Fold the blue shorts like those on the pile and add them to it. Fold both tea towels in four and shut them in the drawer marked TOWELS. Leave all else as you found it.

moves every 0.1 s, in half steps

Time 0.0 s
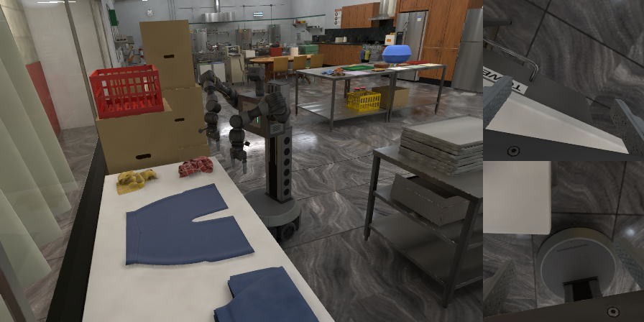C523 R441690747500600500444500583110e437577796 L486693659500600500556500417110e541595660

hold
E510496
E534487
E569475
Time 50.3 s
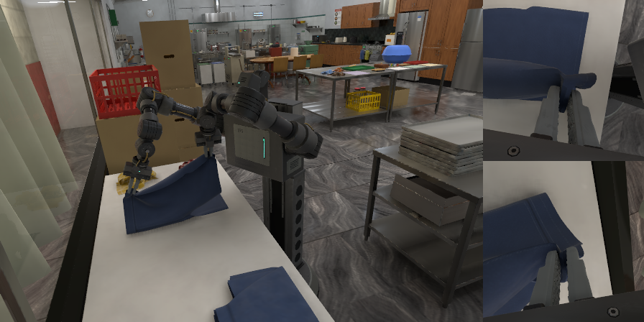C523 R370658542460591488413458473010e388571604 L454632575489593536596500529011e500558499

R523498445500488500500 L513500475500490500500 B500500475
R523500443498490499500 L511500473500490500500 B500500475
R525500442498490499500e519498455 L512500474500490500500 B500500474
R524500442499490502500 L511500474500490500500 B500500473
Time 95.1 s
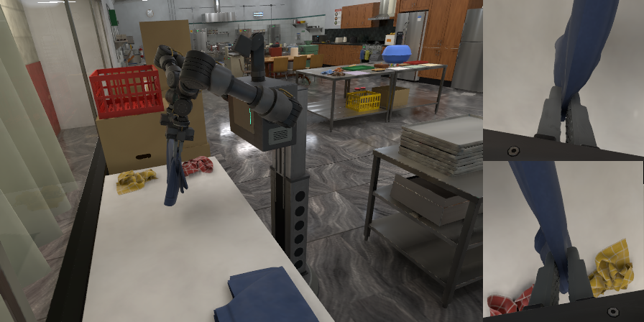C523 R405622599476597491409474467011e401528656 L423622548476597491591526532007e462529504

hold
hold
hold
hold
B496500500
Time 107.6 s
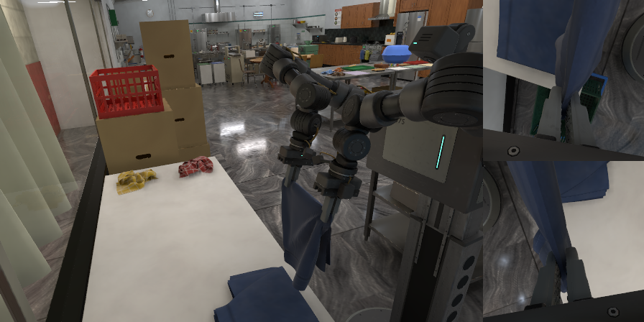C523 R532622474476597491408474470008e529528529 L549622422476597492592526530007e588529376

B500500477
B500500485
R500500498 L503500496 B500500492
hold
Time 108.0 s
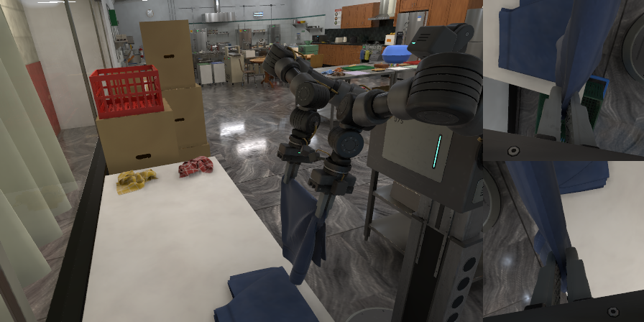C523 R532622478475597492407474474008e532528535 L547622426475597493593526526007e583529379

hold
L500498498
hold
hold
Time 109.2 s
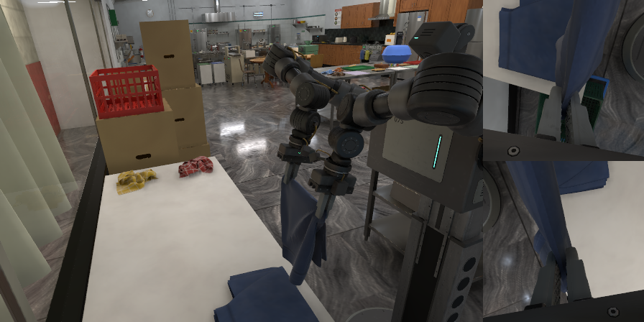C523 R532622478475597492407474474008e532528535 L547622426475597493593526526007e583529379

hold
hold
hold
hold
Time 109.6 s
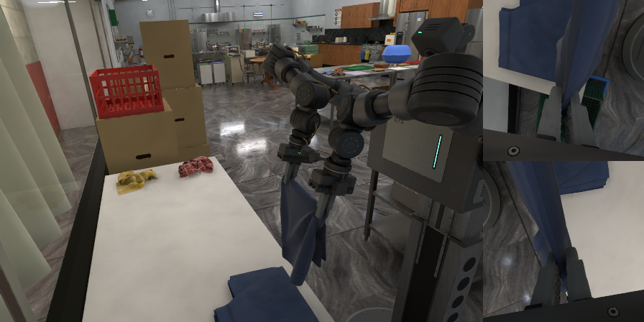C523 R532622478475597493407474474008e532528535 L547622426475597493593526526007e583529379

hold
hold
hold
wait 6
R473500481498500506500 L473500481498500506500
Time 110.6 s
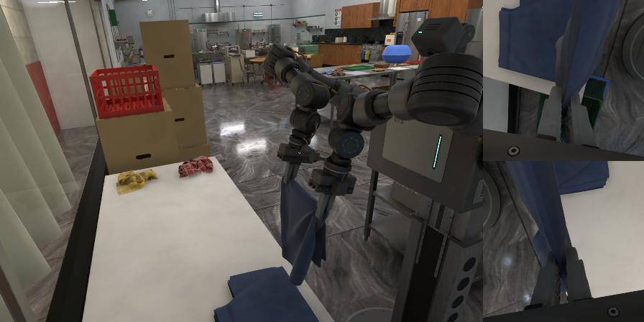C523 R532622478475597493407474474008e532528535 L547622426475597493593526526007e583529379

R444502461496498511500 L446502462496498511500
R423504449497498514500 L428504448497498514500
R420504446497498514500 L424506447497498514500
R424504447496500516500e490518466 L426504448496498516500
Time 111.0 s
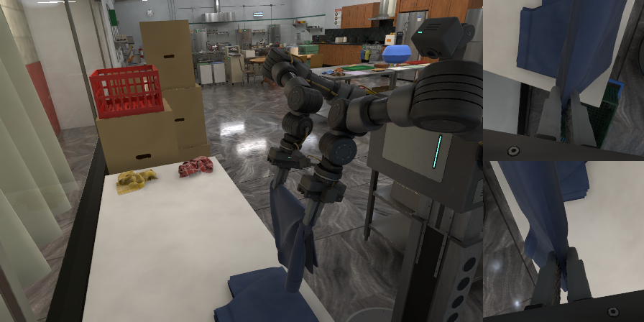C523 R520623469469594490409467473008e530532530 L535623418468594491590533527007e583532375

R425502450494498515500e493514467 L428502448494498515500
R426502452494498515500 L431500452494498515500
R425500450494498515500 L429500451494498515500
R423502449495498518500 L429502451496498516500
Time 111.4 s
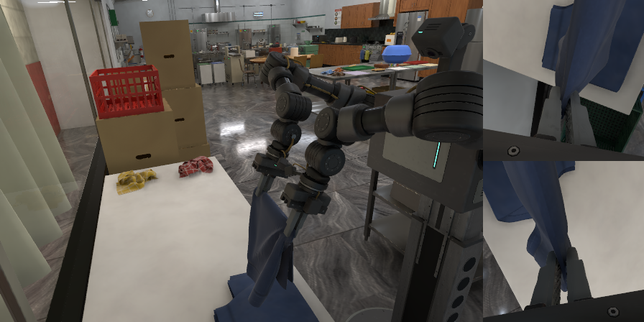C523 R505623460460591487413458473008e528535524 L521623408460591487586542527007e582536373

R423504449495498518500 L428504448496498516500
R424502447496498516500 L428502448496498516500
R426502448494498515500e495520462 L428502448494498515500e493518497
R425500450494498515500e498518461 L429502451494500515500e492518499
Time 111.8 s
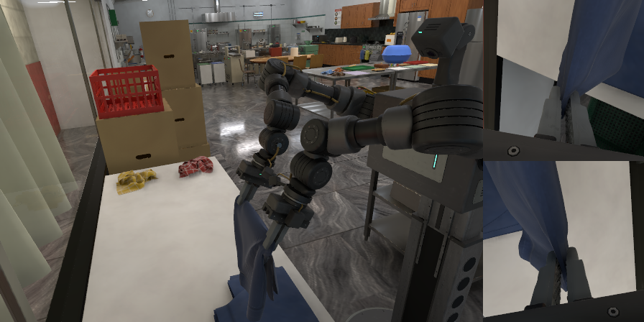C523 R490624449452586484418449473008e526540516 L507624398452586484582551527007e581540371

R424502451493498517500e498522461 L428502453493500517500
R423500449493498517500 L429502451495498518500
R424502447493498517500 L427500450496498516500
R424500447496498516500 L428500448496498516500
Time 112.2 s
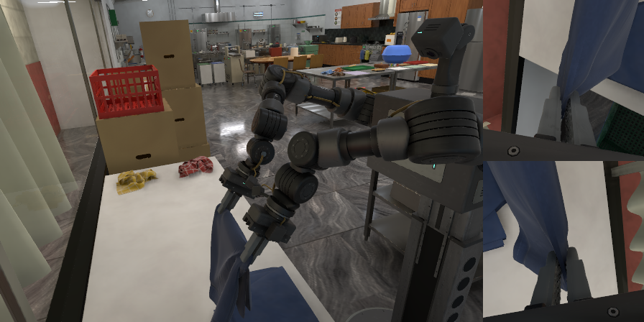C523 R476625440444580480424440474008e526545509 L493625388444580480576559526007e579545370

R427502450496498516500 L431502452496498516500
R432498454494498515500 L438500456494498515500
R441500460495500513500e505526459 L444500463495498513500
R451498466496500511500e506522464 L451498470496500511500
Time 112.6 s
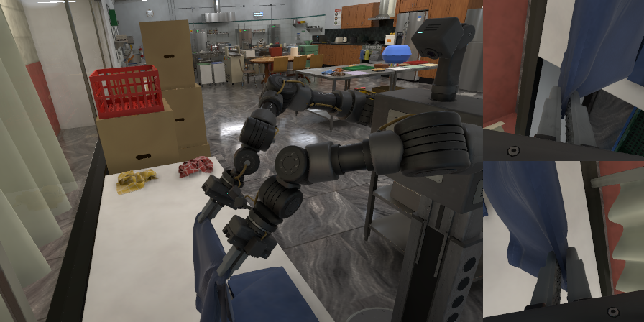C523 R462626430438575478429434475008e526551500 L480625379438575477570566525007e576551372

R459498473496498509500e505518470 L460500476498500510500e493534497
R469498480497498507500 L471498480499500508500e496528494
R480498486500500506500 L482500486
R490498492499500504500 L490496492499500504500
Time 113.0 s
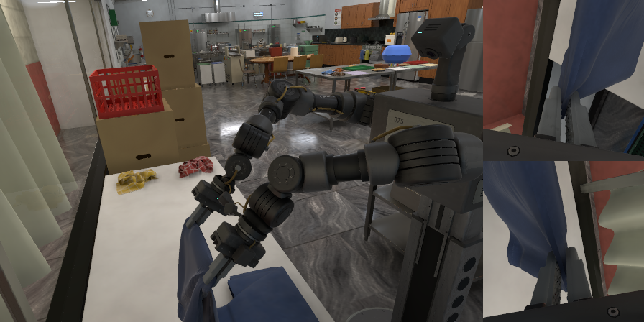C523 R456626426434572476433430475008e527555495 L473626375434572477567570524007e575556372

hold
R499496502499500502500
hold
hold
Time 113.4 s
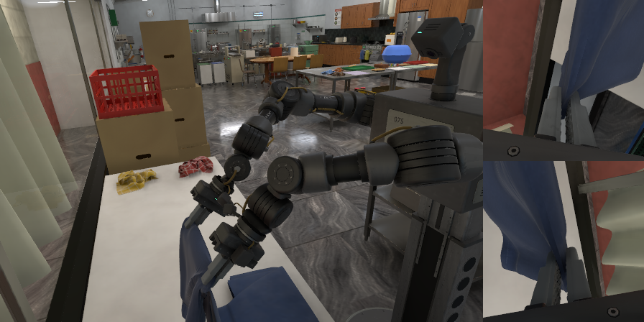C523 R455626426434571476433430476008e527555494 L473626375434571476567570524007e575556372

hold
hold
R502498501
hold
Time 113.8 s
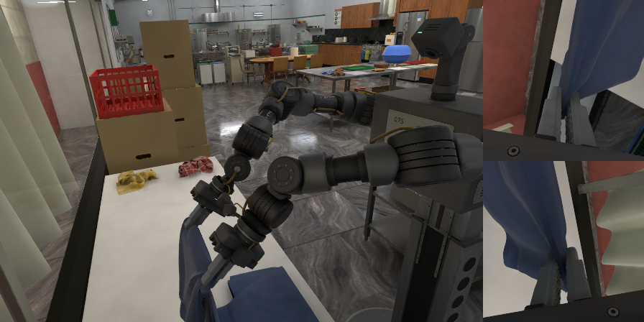C523 R455626426434571476433430476008e527555494 L473626375434571476567570524007e575556372

hold
hold
L500498500
hold
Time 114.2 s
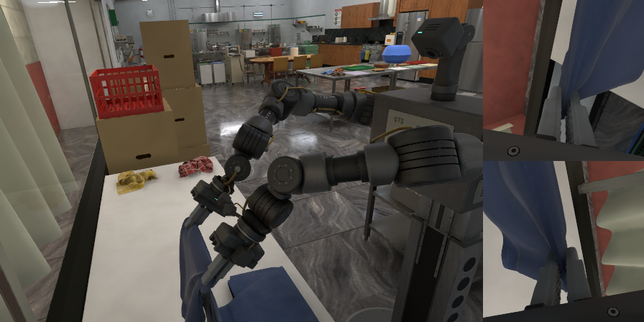C523 R455626426434571476433430476008e527555494 L473626375434571476567570524007e575556372

hold
hold
hold
hold
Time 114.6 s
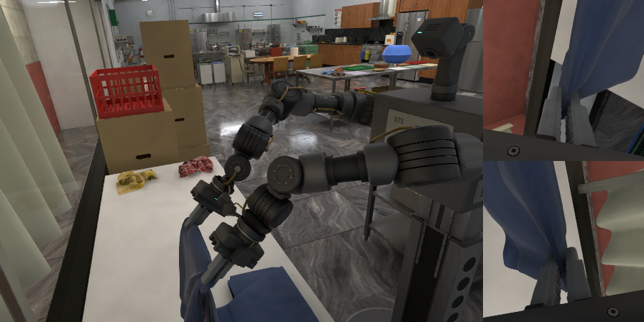C523 R455626426434571476433430476008e527555494 L473626375434571476567570524007e574556372

L502498501499500502500
hold
hold
hold
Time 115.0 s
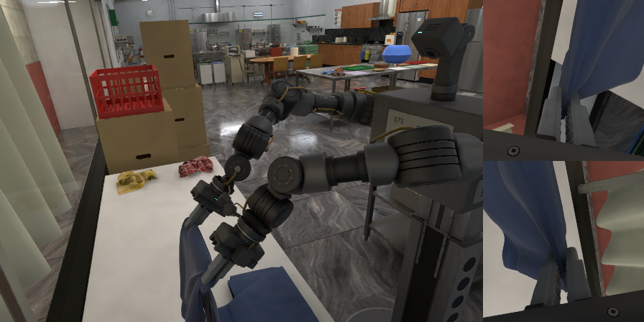C523 R455626426434571476433430476008e527555494 L473626375433571476567571524007e575556372

hold
hold
hold
R507508503 L507508503
R515516506 L515516506
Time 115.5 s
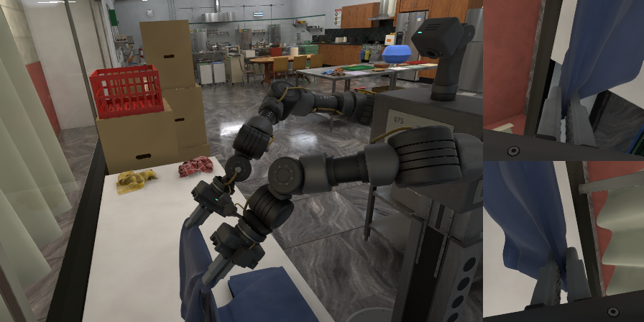C523 R456627426434571476433430476008e527555494 L474627375433571476567571524007e575556372

R522524509 L521524506
R524524509 L523524507
R526528510 L526526510
R526528510 L528528511
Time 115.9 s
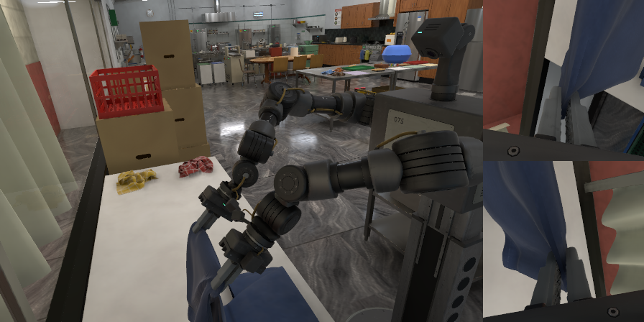C523 R460632427434571476433429476008e526556497 L478632377433571476566571524007e576558369

R530532512 L531530510
R532532512 L532532510
R534534513 L534534513
R535536514 L535536514
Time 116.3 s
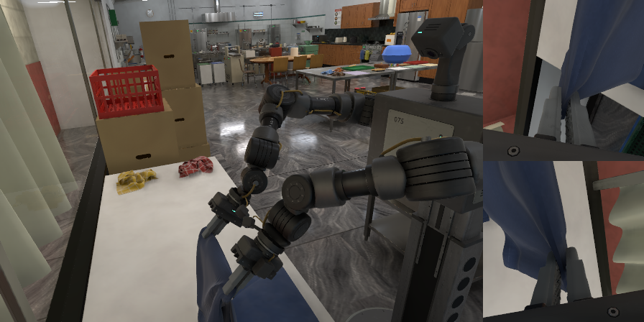C523 R466638430434571476433429476008e525559499 L484638379433571476566571524007e577559366

R539538515 L540538513
R541540516e496512505 L542538514
R541538516e496512505 L541540516
R542540514e497516503 L541540516
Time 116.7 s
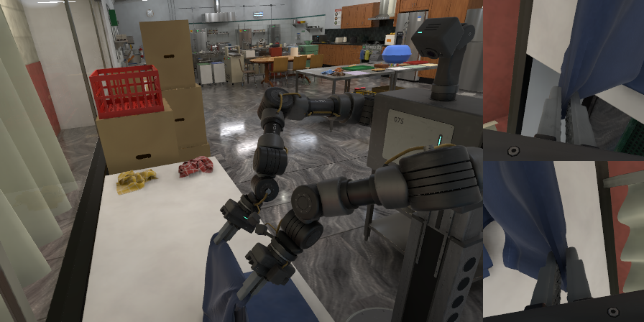C523 R474646433434571476434429476008e524561501 L492646382433571476566571524007e577562363

R541540516e496518505 L542540514
R541542516e497522503 L542540514
R541540516499500502500e497520501 L542540514499500502500
R544542515 L543542517
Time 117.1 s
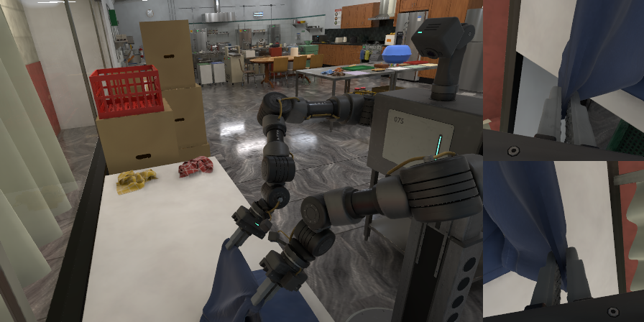C523 R482654435433570476434429476008e523565501 L500654385433570476566571524007e578566362

R544540515499500504500e495536502 L543542517499500504500
R544542515e495550513 L544544515
R543542517499500504500 L544542515499500504500
R543542517 L543540517
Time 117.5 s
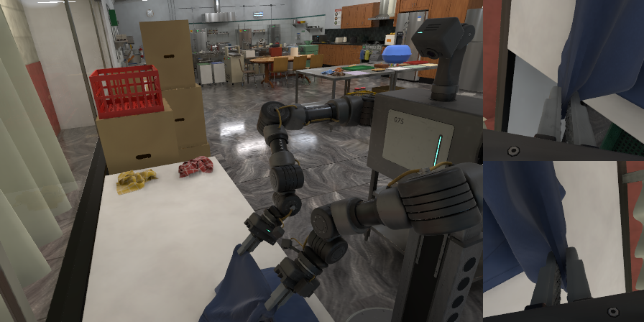C523 R491663438432569475435427477008e522573503 L508663388432569476565573523007e578571361

R543540517499500504500 L543542517499500504500e501542496
R544540515499500504500 L544540515e506550490
R544538515 L544538515499498504500e504554489
R542536514499500504500 L542536514e501542498
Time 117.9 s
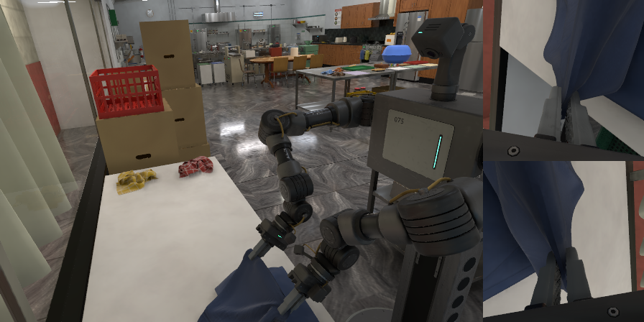C523 R499670441431567475437426477008e523580501 L517670391430567475563574523007e578580360

R539534515 L539534515499500502500e502536505
R538536517 L539534515499500502500e499532504
R541534516499500502500 L540534513499500502500
R540530513 L540532513499500504500
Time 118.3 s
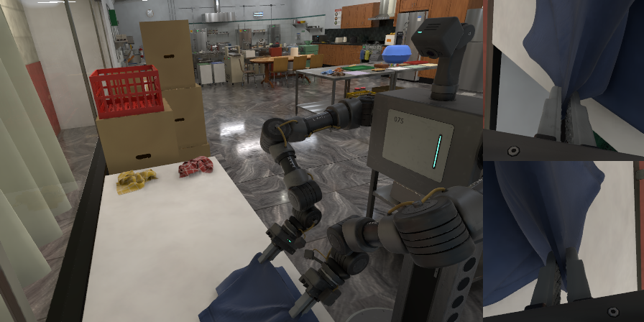C523 R507677444430566474438425478008e524587500 L524677393430566475562575523007e578587361

R540532513 L540530513
R538530513499500502500 L539530515
R537530514e517540483 L538528513497500501500
R537528514499500502500 L537528514
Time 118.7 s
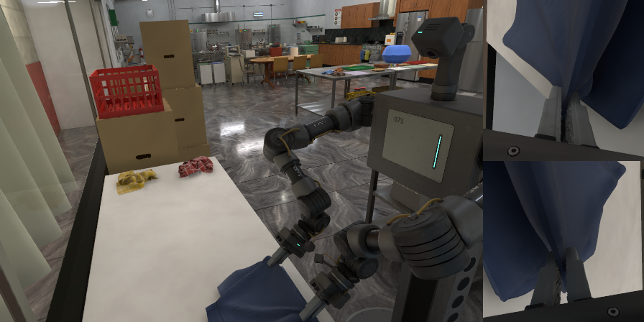C523 R514683447429565474439424478008e526595498 L532683396429565474561576522007e579594362

R534524513501500503500 L534524513499500502500
R528520511 L526520510
R521514508499502502500e514528486 L521516506499500502500
R513510505e510514485 L516510504
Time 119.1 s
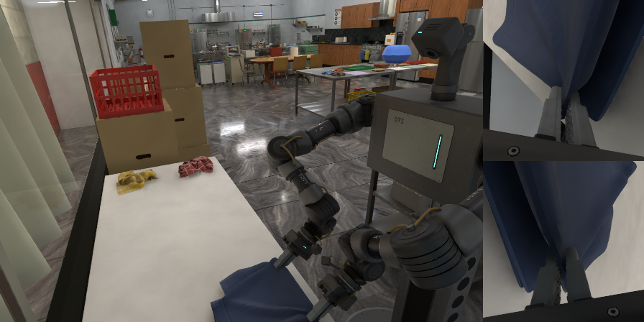C523 R519687449428565474439424478008e528602495 L537687398428565474561576522007e580601363

R507504503499500502500e508504486 L509506504
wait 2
L500498500
hold
R502502501 L503500499
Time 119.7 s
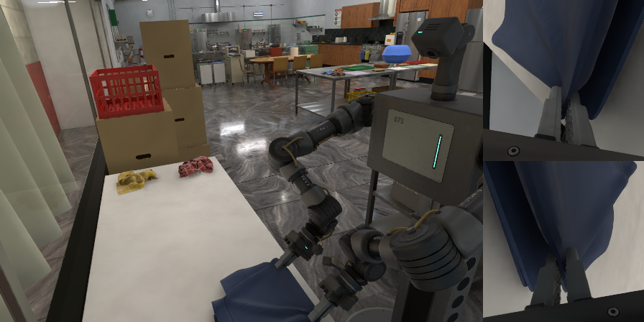C523 R520687449428564474440423478008e529602493 L537687398428564474561576522007e580603363

R504506501 L506506500
R507510503 L507510503
R509510505 L507510503
R505506504500500500512 L506506502500500500513
